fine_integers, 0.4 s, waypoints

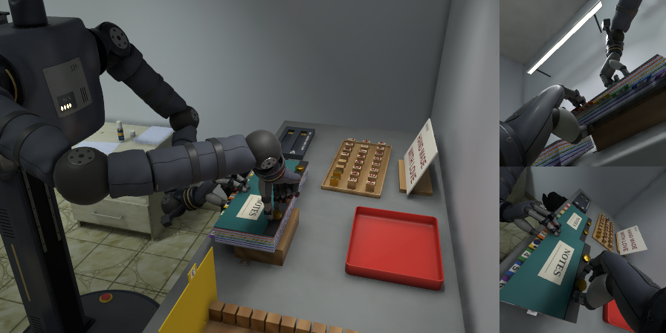R 614 5 895, 0 0 -100, 8 100 0, 19, tips 13 22 124, 15 69 126, 6 43 74, -10 40 66, -21 40 59. L 501 114 848, 99 2 -17, -17 -1 -99, 34, tips 16 -21 124, 24 -71 125, 7 -71 124, -11 -43 55, -22 -42 51. Base. Camera 846 -816 1433, -29 84 -45, 95 32 -2
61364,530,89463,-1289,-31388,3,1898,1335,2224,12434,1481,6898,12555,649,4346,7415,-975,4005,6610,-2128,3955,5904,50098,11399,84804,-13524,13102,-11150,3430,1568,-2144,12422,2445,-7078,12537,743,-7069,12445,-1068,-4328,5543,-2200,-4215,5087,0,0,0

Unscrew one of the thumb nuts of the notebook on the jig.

61579,543,90818,-3151,-31249,-1,2099,1462,2151,12462,1486,7142,12551,644,4339,7417,-977,4008,6626,-2103,3958,5889,49971,11444,84844,-13557,13161,-11107,1922,1963,-6938,10124,2064,-4729,11767,578,-4916,11574,-1003,-4370,5486,-2150,-4215,5091,-2,2,0
